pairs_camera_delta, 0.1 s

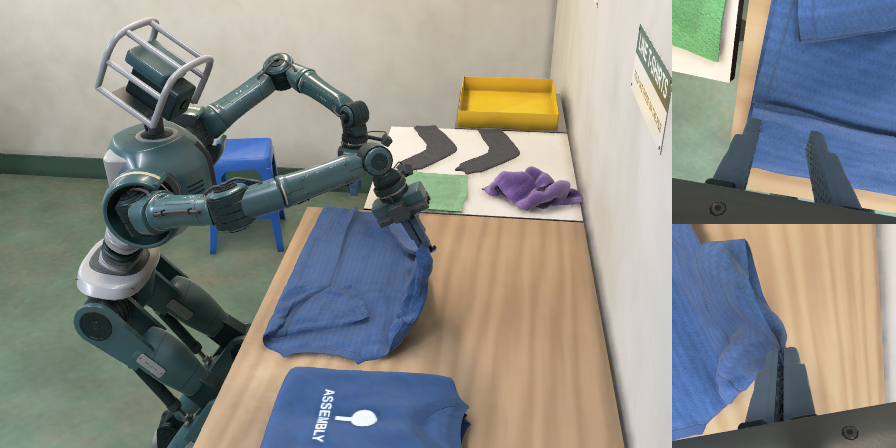R 181 37 1742, 50 80 33, 85 -37 -38, 3. L 53 -99 2251, 3 89 45, -19 44 -88, 40. Base. Camera 1836, -2 -89 -46

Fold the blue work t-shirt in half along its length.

R: position x=+11 y=+4 z=-1 rotation rx=-0.2 ry=+0.5 rz=-0.8 grip=-2 | L: position x=+0 y=+0 z=+0 | base forward=+0 left=+0 turn_left=+0.0
